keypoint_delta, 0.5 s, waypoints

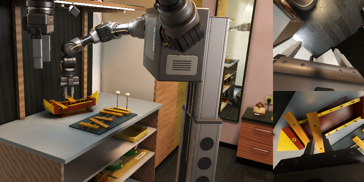R -382 471 1677, 0 100 0, 86 0 50, 27. L -247 121 776, 0 100 0, 13 0 -99, 110. Base. Camera 588, 1 24 97, 100 -5 0

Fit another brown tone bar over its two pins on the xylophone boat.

R488510518525500510475500490 L500500501 B500500500
